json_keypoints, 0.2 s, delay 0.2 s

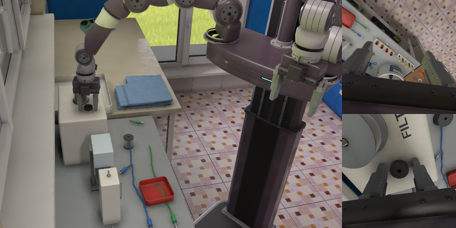R 451 -494 229, 0 0 -100, -72 69 0, 48. L 340 235 546, 0 0 -100, 0 100 0, 94. Base. Camera 1147 528 1019, -63 -54 -55, -68 73 6
{"right": {"points": [450.2, -493.9, 349.2, 475.1, -517.9, 229.4, 426.1, -470.7, 229.1]}, "left": {"points": [339.9, 235.2, 666.2, 339.7, 292.3, 546.2, 339.7, 178.3, 546.1]}, "base": [0.0, 0.0, 0.000]}

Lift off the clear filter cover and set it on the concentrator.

{"right": {"points": [449.5, -495.0, 401.7, 466.6, -524.9, 281.8, 432.7, -466.0, 281.6]}, "left": {"points": [339.6, 235.4, 666.2, 339.4, 292.4, 546.2, 339.4, 178.4, 546.2]}, "base": [-0.1, -0.1, 0.000]}
